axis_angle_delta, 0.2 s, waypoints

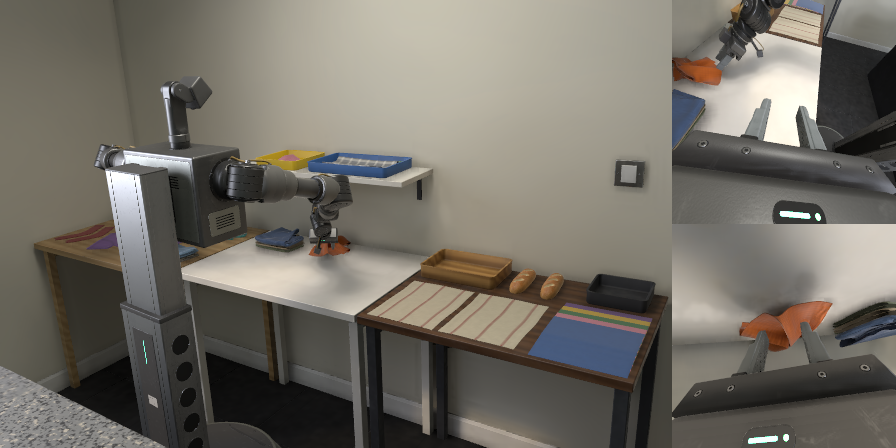R 700 8 848, 57 42 -70, -59 81 0, 46. L 393 241 1026, 20 -86 -47, -98 -19 -7, 36. Base. Camera -1066 -1552 1645, 73 62 -29, 63 -77 -6

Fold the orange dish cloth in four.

right position: 0.1 0.1 -0.1
left position: 0.0 0.0 0.0
base: 0.0 0.0 0.0
